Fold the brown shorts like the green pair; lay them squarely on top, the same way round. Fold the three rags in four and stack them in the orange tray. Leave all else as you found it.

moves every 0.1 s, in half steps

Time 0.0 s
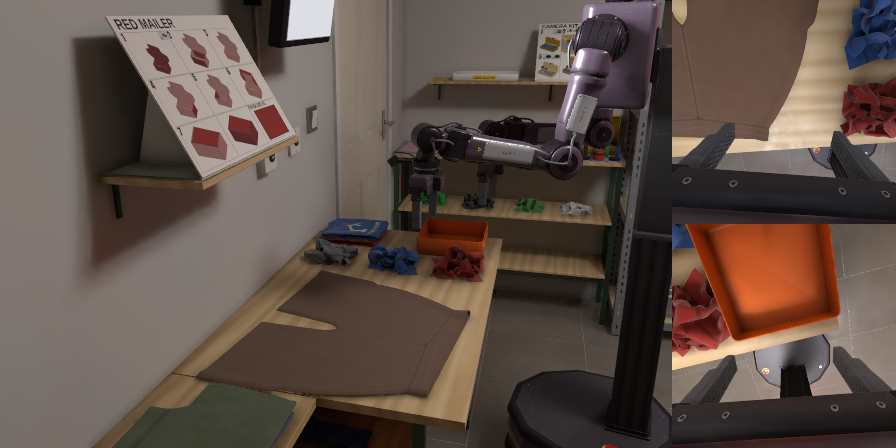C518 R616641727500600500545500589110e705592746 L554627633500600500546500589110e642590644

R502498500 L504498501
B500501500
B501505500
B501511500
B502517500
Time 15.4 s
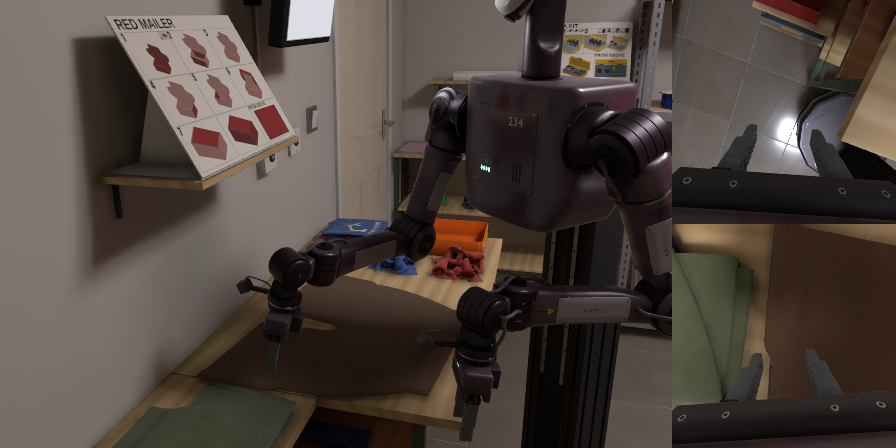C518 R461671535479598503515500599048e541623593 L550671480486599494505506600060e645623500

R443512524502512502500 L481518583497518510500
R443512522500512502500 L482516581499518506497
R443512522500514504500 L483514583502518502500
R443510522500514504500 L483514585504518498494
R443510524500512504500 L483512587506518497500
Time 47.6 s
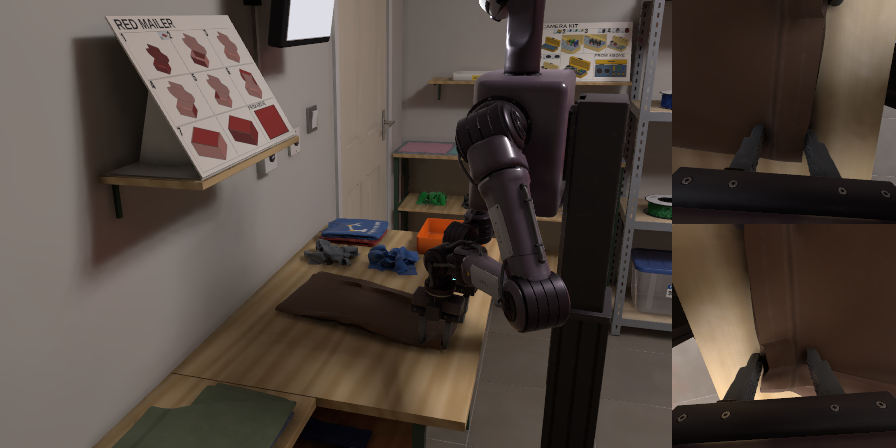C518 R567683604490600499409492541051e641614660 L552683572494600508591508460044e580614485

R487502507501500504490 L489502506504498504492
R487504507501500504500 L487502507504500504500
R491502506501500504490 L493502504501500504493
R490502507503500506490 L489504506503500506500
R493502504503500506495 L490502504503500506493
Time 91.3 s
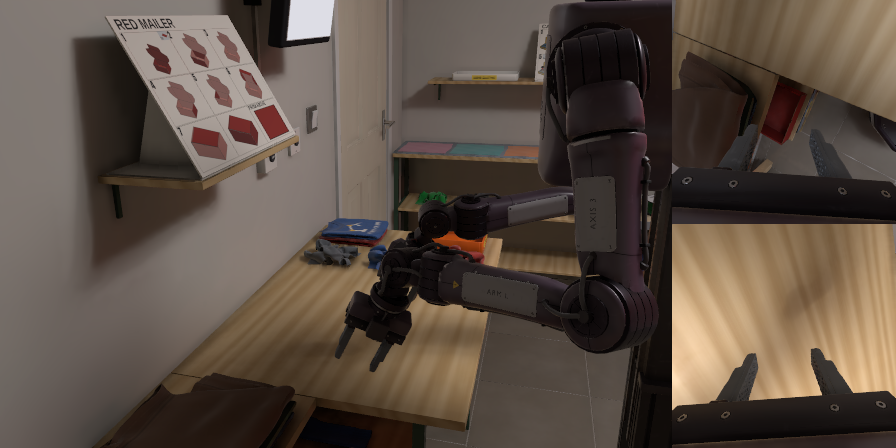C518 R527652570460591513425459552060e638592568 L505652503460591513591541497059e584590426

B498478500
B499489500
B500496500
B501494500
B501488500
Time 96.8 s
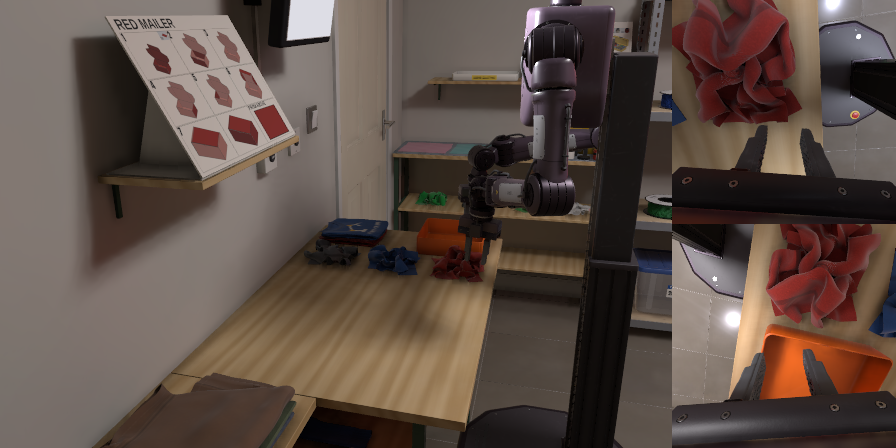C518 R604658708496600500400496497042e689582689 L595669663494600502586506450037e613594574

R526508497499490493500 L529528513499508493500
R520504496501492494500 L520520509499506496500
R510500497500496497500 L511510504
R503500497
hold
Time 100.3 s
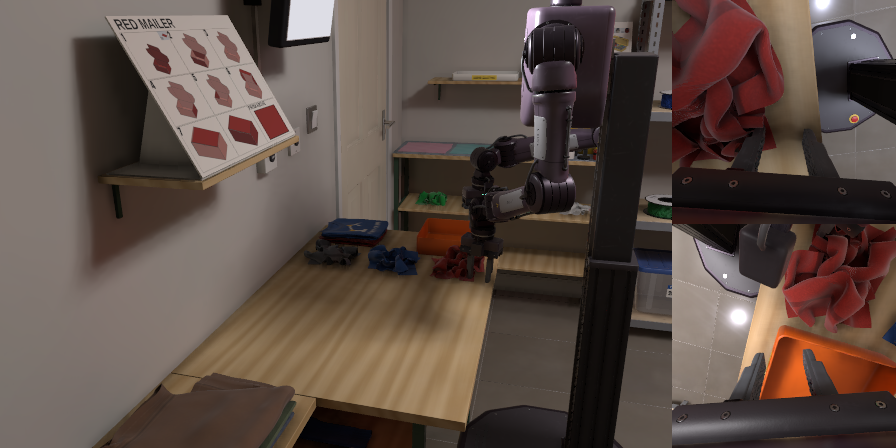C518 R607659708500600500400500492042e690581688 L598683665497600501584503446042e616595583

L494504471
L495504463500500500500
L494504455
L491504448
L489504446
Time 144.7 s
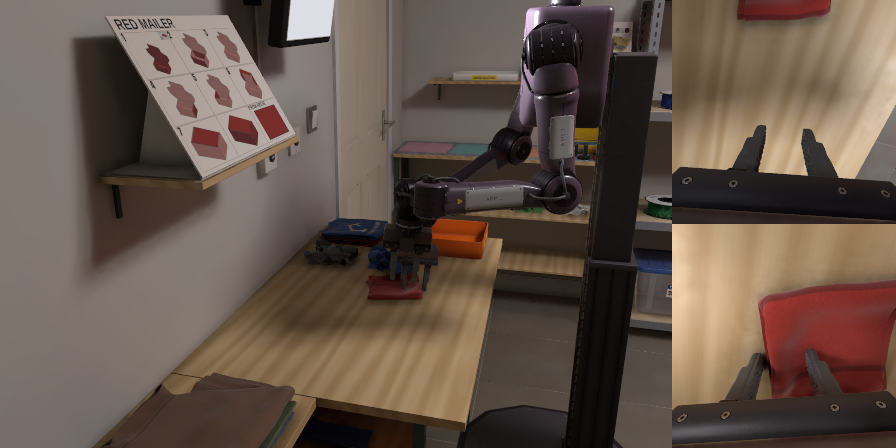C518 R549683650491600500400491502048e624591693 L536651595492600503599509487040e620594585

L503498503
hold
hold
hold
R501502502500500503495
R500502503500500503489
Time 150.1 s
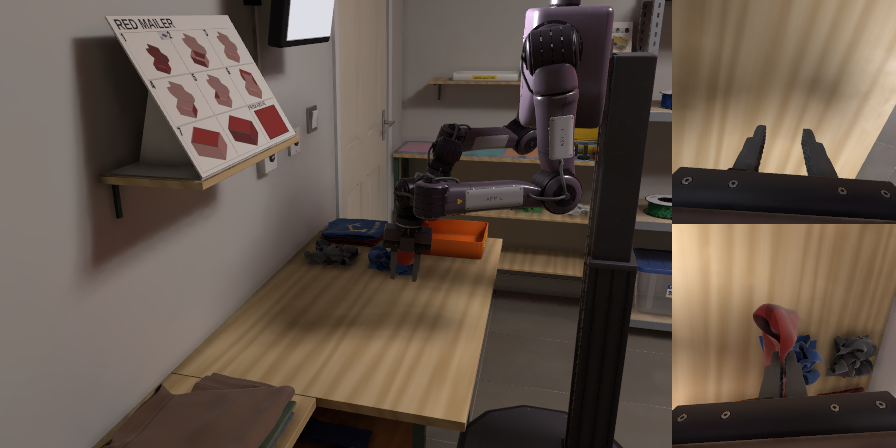C518 R554640671466594504407466511003e641589722 L536651595492600503599508487040e620595586

R531480560500506500500
R533482561500506500500
R532482564500506500500
R531484565502508499500
R532488564502508499500
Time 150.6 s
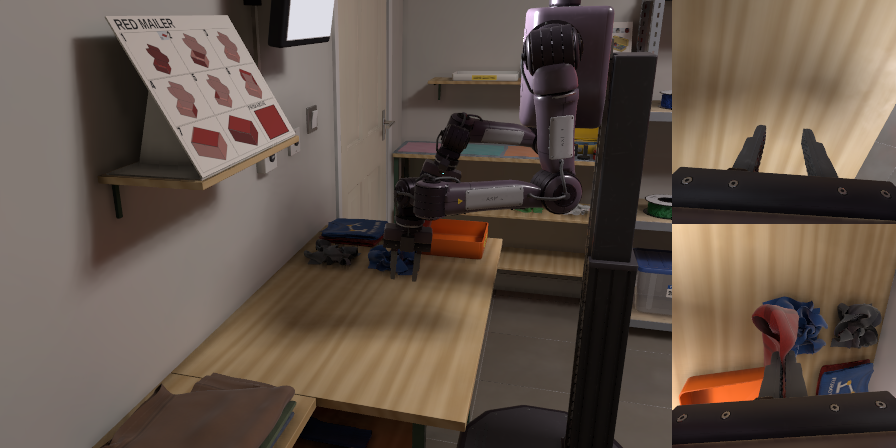C518 R563635688466594505407466516003e656590720 L537651595492600503599509487040e620595586

R532490564500506500500e539490507
R532492567501506502500e534486516
R531494565500506500500e533486514
R529498564500506500500e532484517
R528500562500506500500e529474538
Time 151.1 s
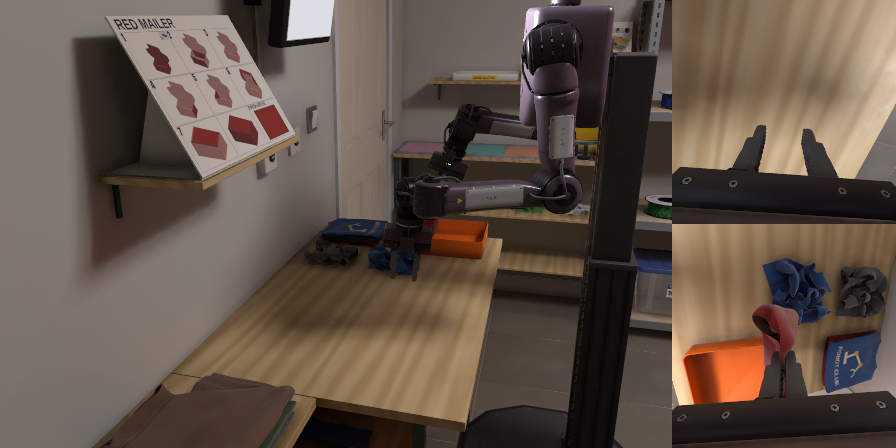C518 R572632708467594508409466522003e667586724 L537651596492600503599509487040e620594585

R526500559e527470545
R522500557500504500500
R520502556
R516502551501504502500
R515502547501504502500
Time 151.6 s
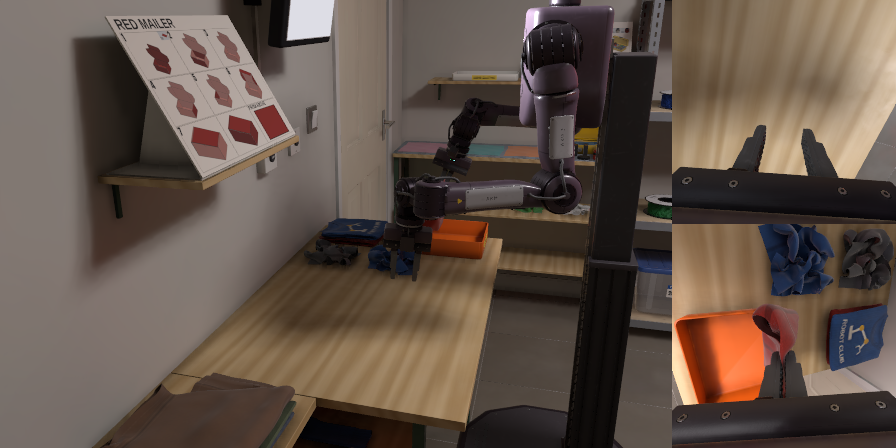C518 R577633725467594509409466525003e675578733 L537651596492600503599509487040e620595585

R514502543
R512502539500502500500
R510504534500504500500
R509504529
R509502526
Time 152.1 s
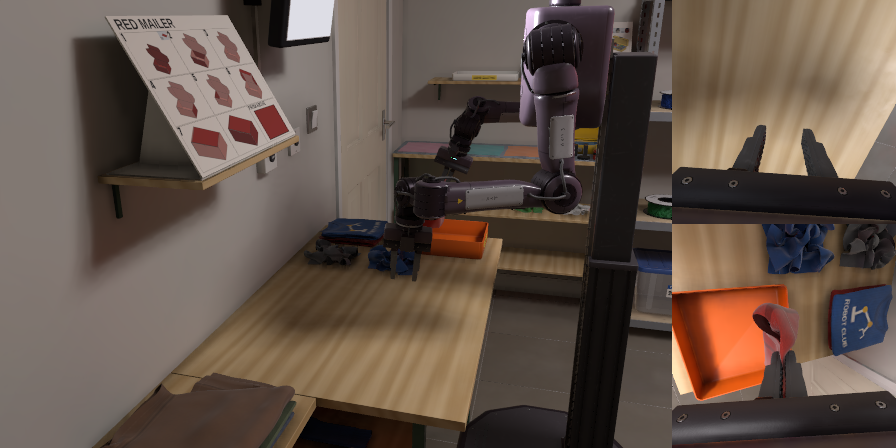C518 R580634735467594509410466528003e679574736 L537651596492600503599509487040e620595585

R508502522
R508502516500502500500
R506502511
hold
hold
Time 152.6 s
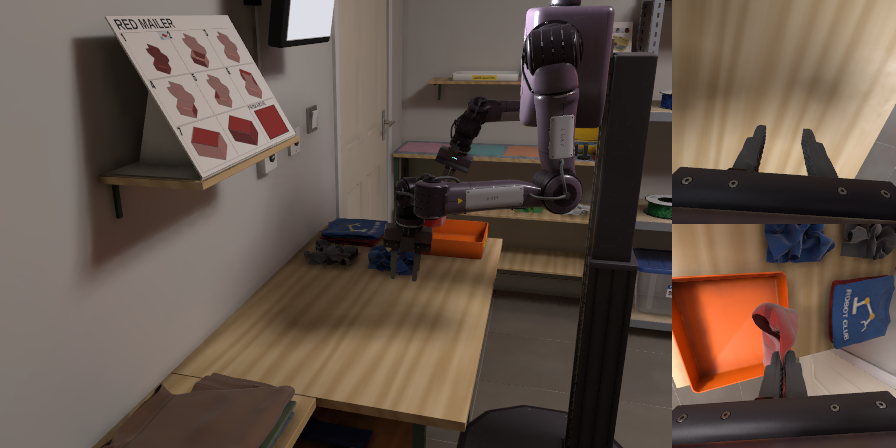C518 R582635740467594509410466528003e681572737 L537651596492600503599509487040e620595585

hold
hold
hold
hold
hold
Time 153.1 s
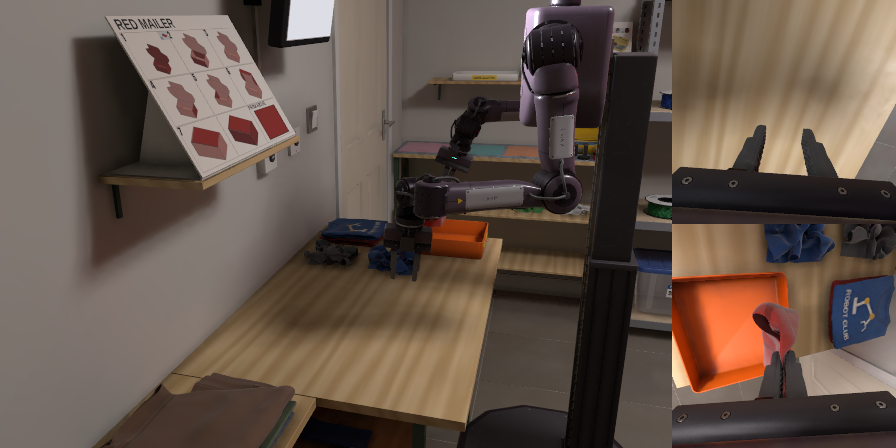C518 R582635740467594510410466528003e681572737 L537651596492600503599509487040e620595585

hold
hold
R503504497
R503514497
R504522499
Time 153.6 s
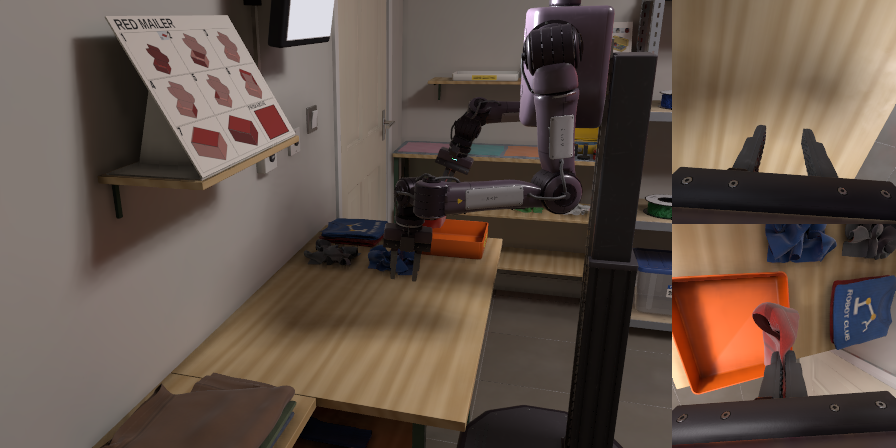C518 R582636740468594510410466528003e681572737 L537651596492600503599509487040e620595585

R504528499
R503534497e507504489
R499534498e502506490
R487532503e489510496
R475528508
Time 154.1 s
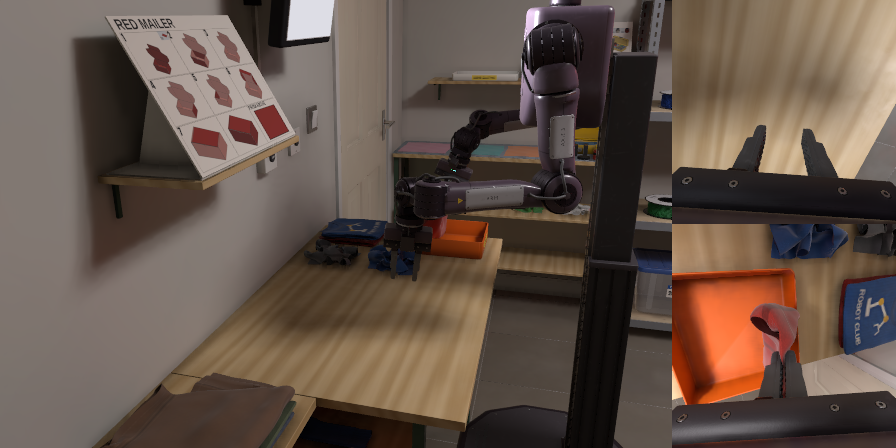C518 R582645740468594509410466528003e681574735 L537651596492600503599509487040e620594585

R468528508
R470526507
R488526502
R509526498
R525528492
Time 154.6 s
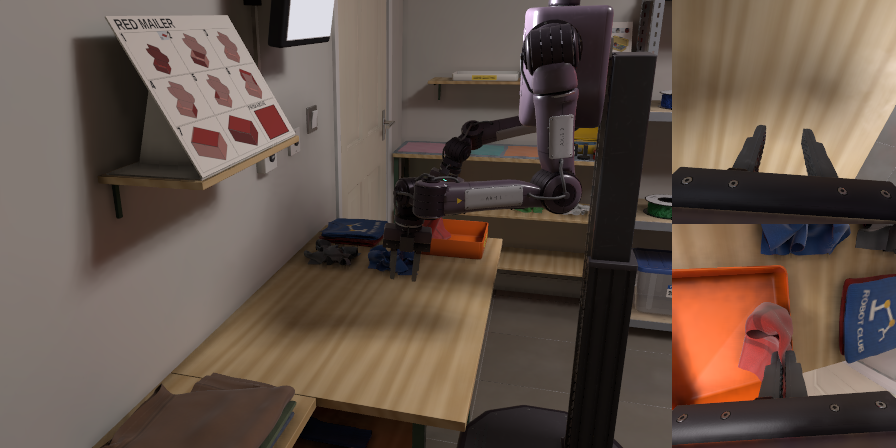C518 R576654742468594509410466528003e676576735 L536651596492600502599508487040e620594585

R534528488
R538528487
R537528488
R532528489
R532530489502500499500
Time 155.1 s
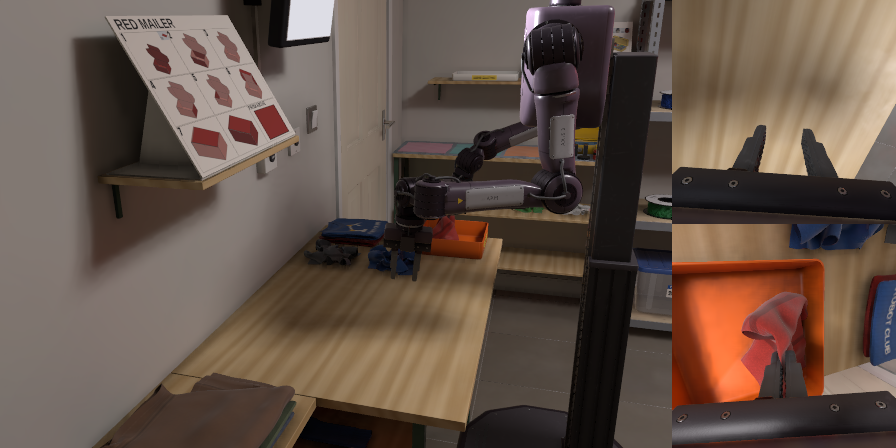C518 R585663739468594510410466528003e683573735 L537651596492600503599509487040e620594585

R532528489
R532528489499502498500
R531528490
R529528489499500498500
R528526490
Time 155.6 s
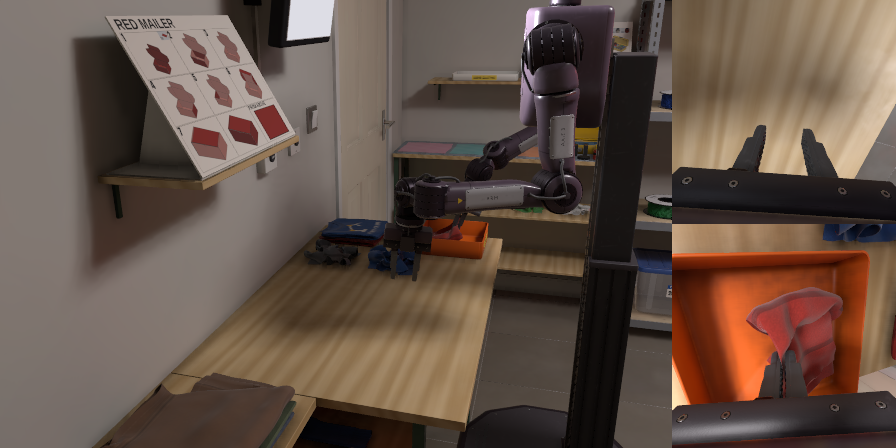C518 R593671736469595509410468529003e686571734 L537651596492600503599509487040e620594585

R526524491
R524520491502500499500
R519518492
R518516493499500498500
R515512493
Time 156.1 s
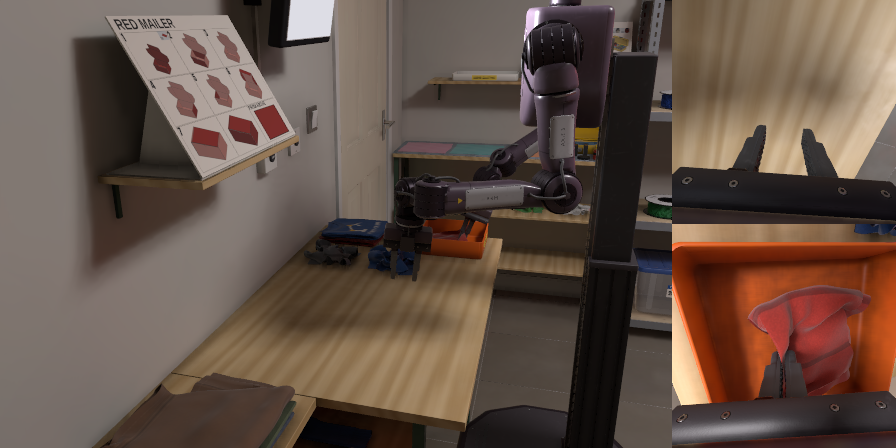C518 R599677734470595509409469528003e687571733 L537651596492600503599509487040e620594585

R512508495
R510506497
hold
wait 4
R500500500
hold
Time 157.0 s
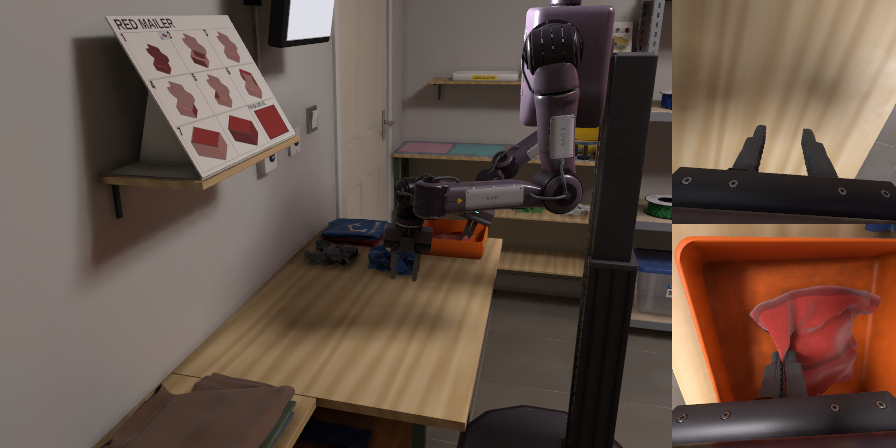C518 R601679734470595509409469528003e688571732 L537651596492600503599509487040e620594585

hold
R502498499
hold
R502498499502500499517
R502496499499500496500
R504494499498500494521
R506494498498500491500
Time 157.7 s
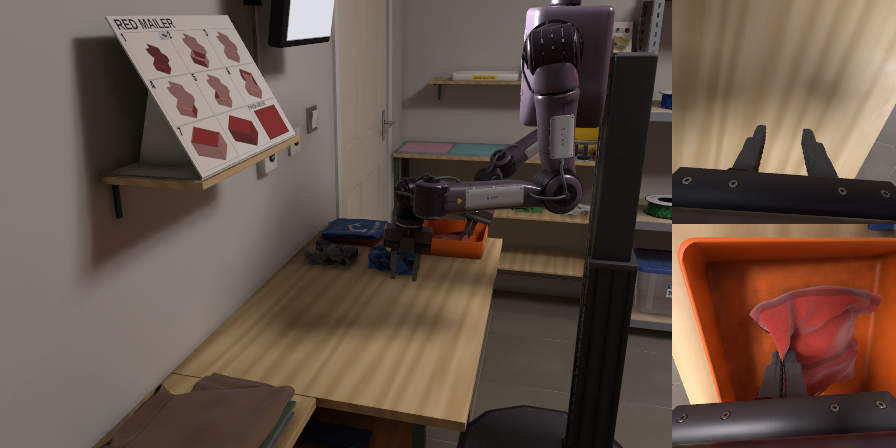C518 R601678734474596508408473528010e687571733 L537651596492600503599509487040e620594585

R507496496498500491500
R510496497496500493500
R512498495496502493500
R513498494497500490500
R515496493497500487500
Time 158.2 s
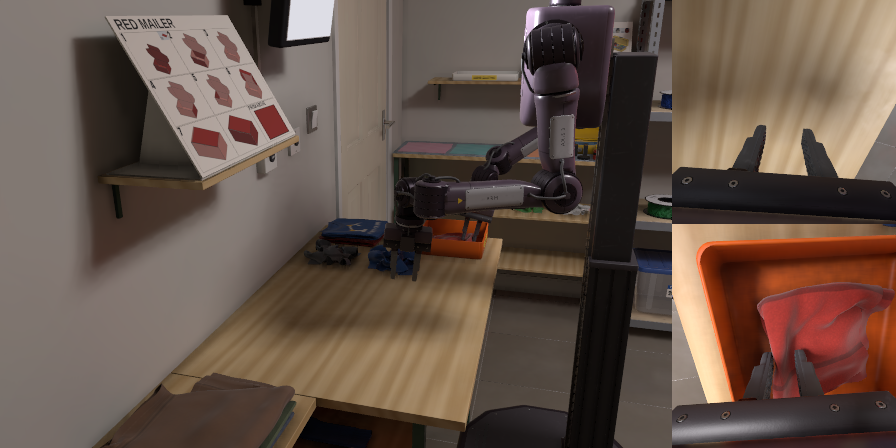C518 R604677733483598505406482529024e686572733 L537651596492600503599509487040e620594585

R515492493497500487500
R513484494497500487503
R510470497497500490500e499506493
R506456495498500494505
R505450493
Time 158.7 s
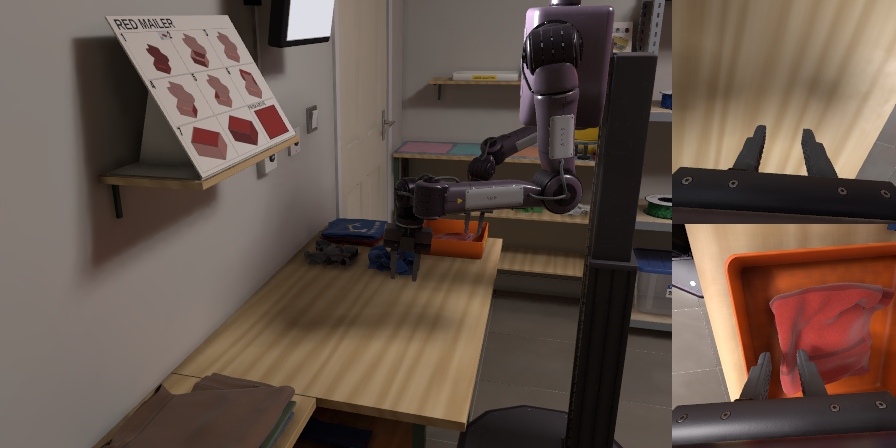C518 R606671732491600503405491530029e686573731 L537651596492600503599509487040e620594585

R501450494500498500503
R497458490499496498500
R490462485500494497504
R484464477502494499500
R480468470500496500503
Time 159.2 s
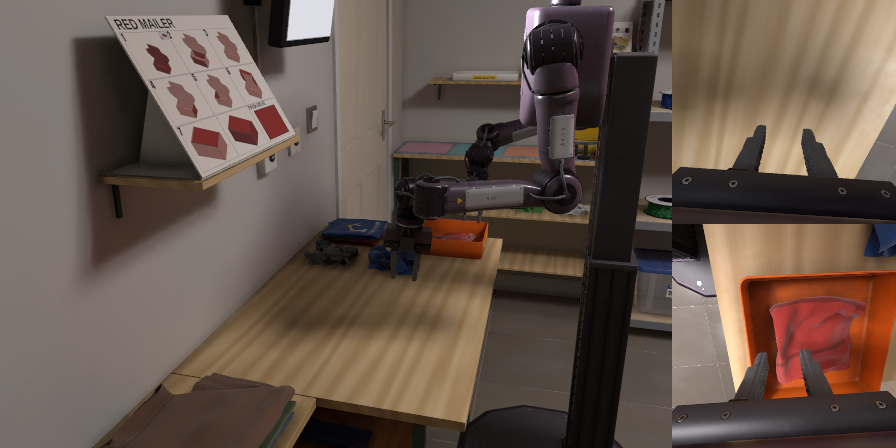C518 R604659729492600503404492526036e686573732 L537651596492600503599509487040e620594585

R476472465500496500500
R475474466500494500500
R476480468e472528482
R479486471500496500503 L502500499
R484490477
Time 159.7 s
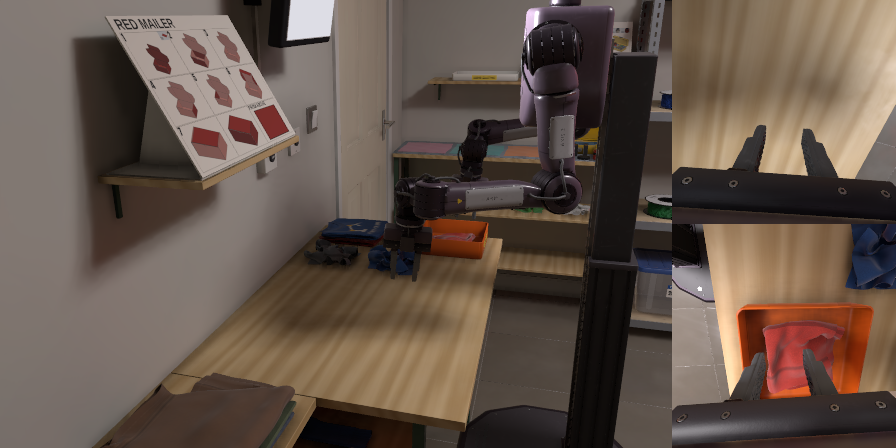C518 R597653719492600502403491522042e679579728 L536651595492600503599509487040e620595585

R489492483
R495496491
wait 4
R502500499
hold
R504500499
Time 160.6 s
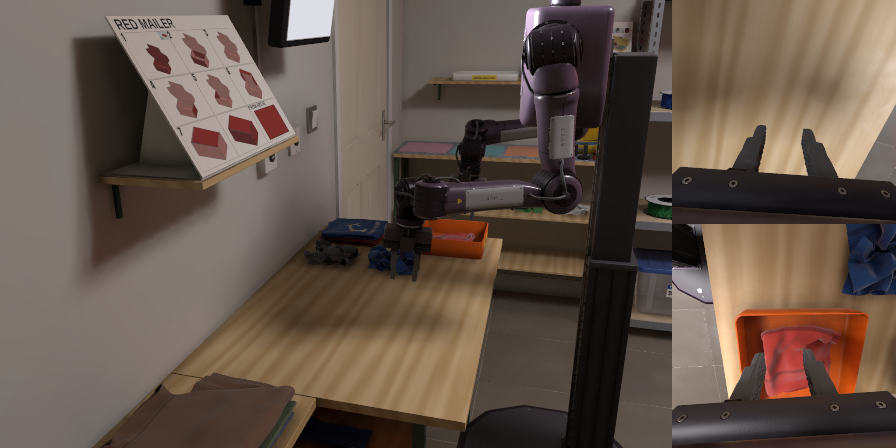C518 R596653718492600502403491522042e677581727 L537651595492600503599509487040e620595585

hold
hold
L505498509
L508500519
L510500528
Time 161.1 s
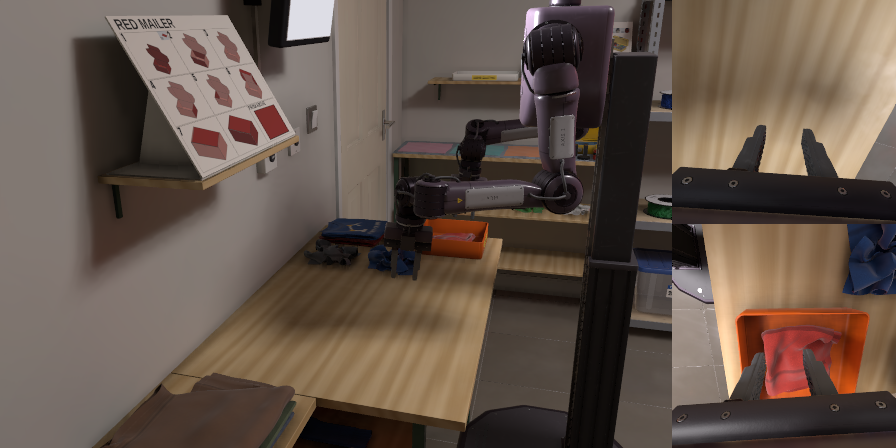C518 R596653718492600502403491522042e677581727 L537651597492600503599509487040e621594585

L512500537500498500500
L514502545
L515504553500498500500
L518506563
L519508570500498497497
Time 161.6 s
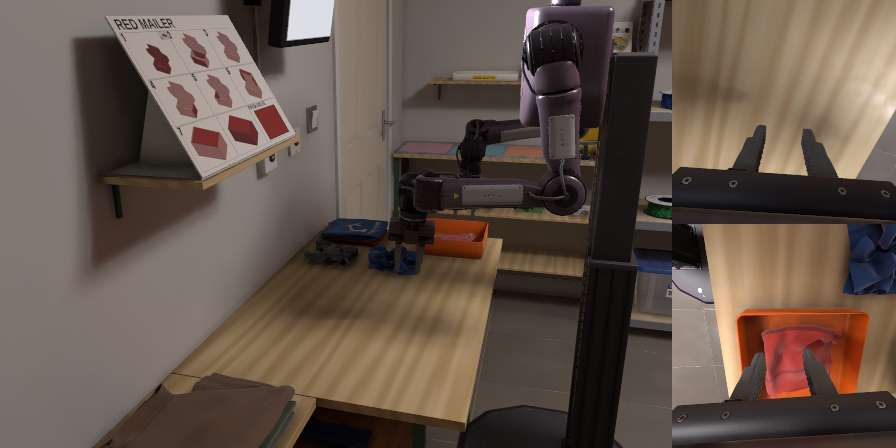C518 R596653718492600502403491522042e677581727 L541652612492600502599508489040e622594580

L520510574500498497500
L520512577500496500500
L521516576
L520516574502498499500
L519518573
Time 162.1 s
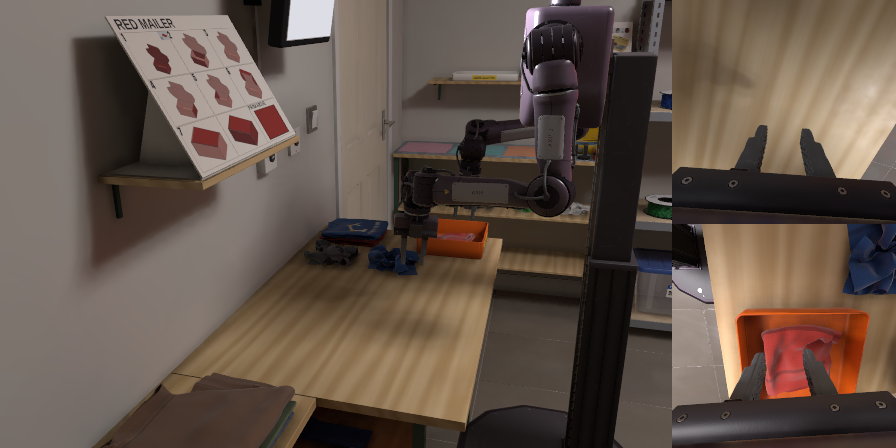C518 R596653718492600502403491522042e677581727 L546656633494600501599507492037e614594578

L516516570502498499500
L510510541502498499497
L505502512e484500506
L503500503e483498501
L508506525500498500500e475498510
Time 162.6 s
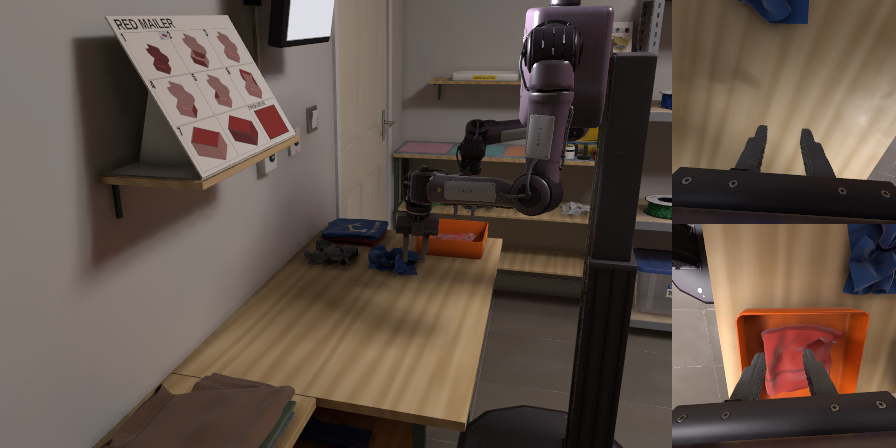C518 R596653718492600502403491522042e677581727 L548659643494600502600506493036e608594579

L513516557
L515522571499498498500
L516526573
L515530571
L513534569502500499500
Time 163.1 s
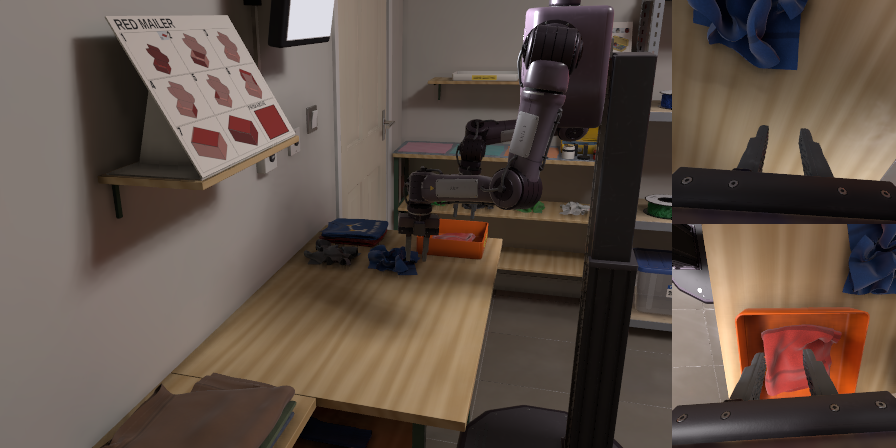C518 R596653718492600502403491522042e677581727 L552666662495600500600505494034e597593588

L512538565500498497500
L513538562
L511534554
L509530545
L506524532
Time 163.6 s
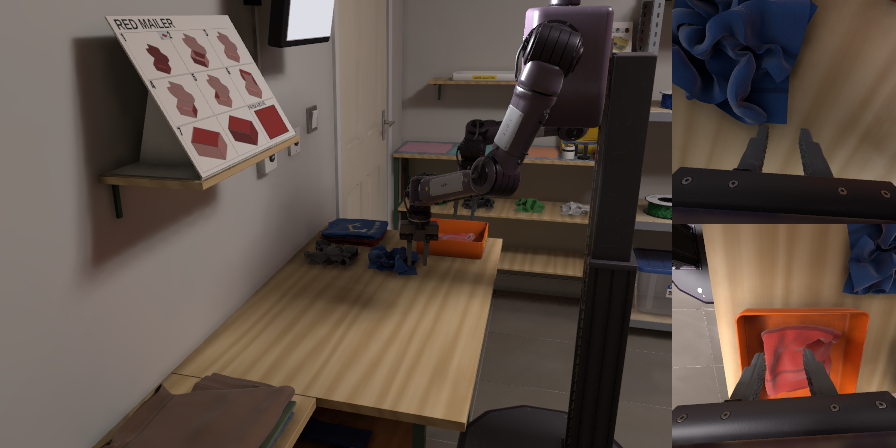C518 R596653718492600502403491522042e677581727 L555676678497600500600503495034e590590602

L503516523500498500500
L503514510
L501516502
L500518497
L500516497
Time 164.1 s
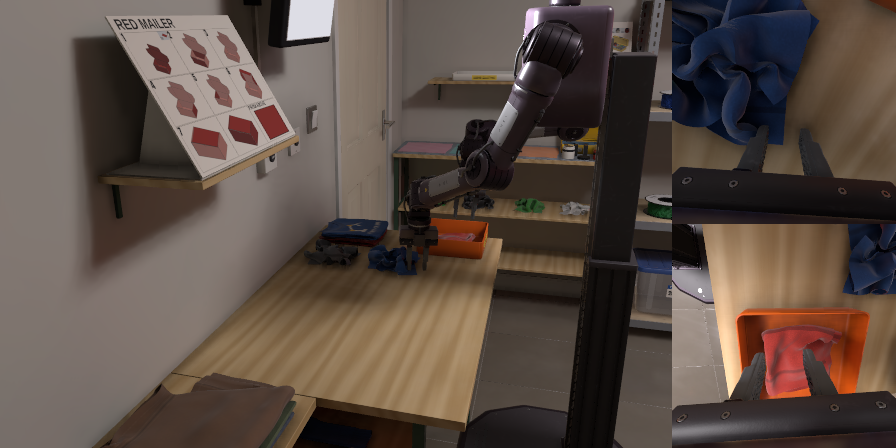C518 R596653718492600502403491522042e677581727 L555682682497600499600503496034e588588608

L500514497
L502510499
L503506497
hold
hold
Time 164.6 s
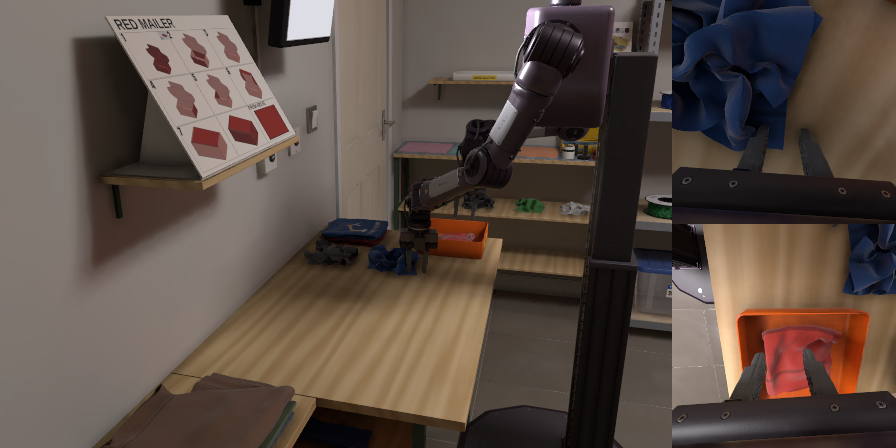C518 R596653718492600502403491522042e677581727 L555683682496600499600504496034e588587609

L502506496502502499494
L500506497502502499488
L497506497
L495506497500500500483
L496506495
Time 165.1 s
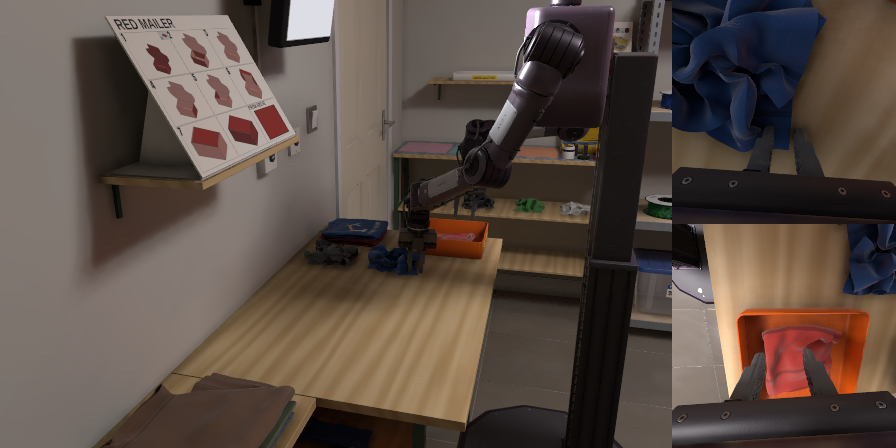C518 R596653718492600502403491522042e677581727 L554683682495600500600505496018e587587610

L501506494500500500493
L498506494
L498506494500500500496
L495506494501500502500
L493506495500500503500
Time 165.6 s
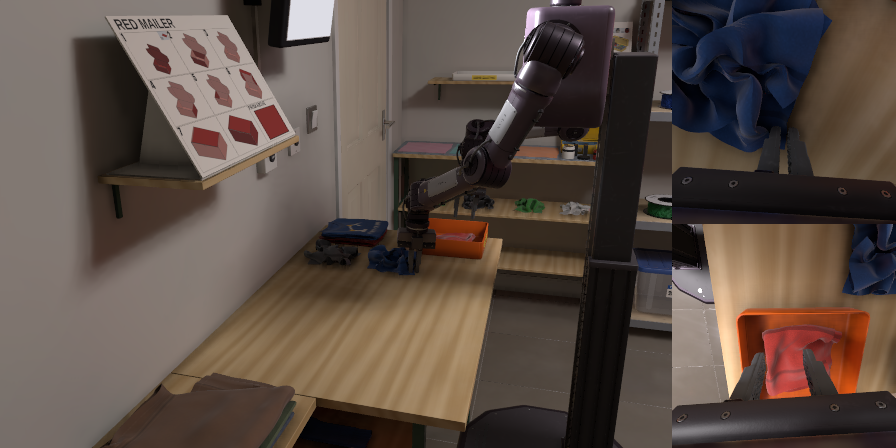C518 R596653718492600502403491522042e677581727 L553683682494600500600506496008e587587609

L495506494500500503500
L496506495500500503500
hold
hold
hold
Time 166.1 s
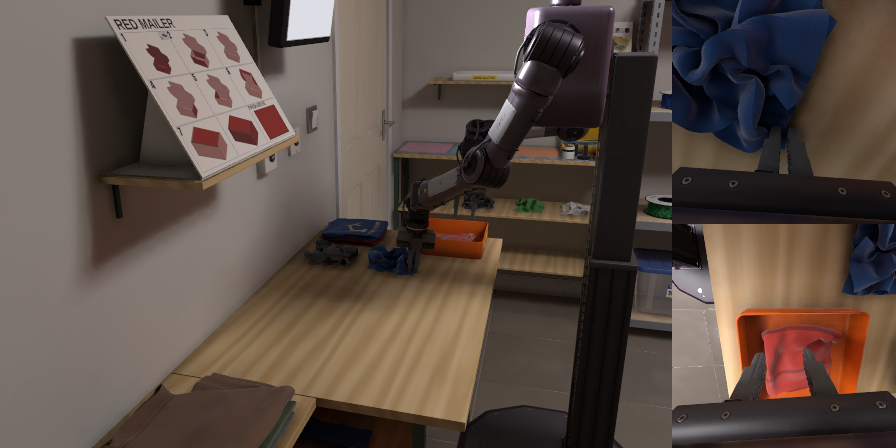C518 R596653718492600502403491522042e677581727 L552683682492600500600508495007e586586609

L501498486500500500500
L503492479501502502500
L504484473500506503495
R502498496 L506478466500508503500
L508484457501508502500e499508449
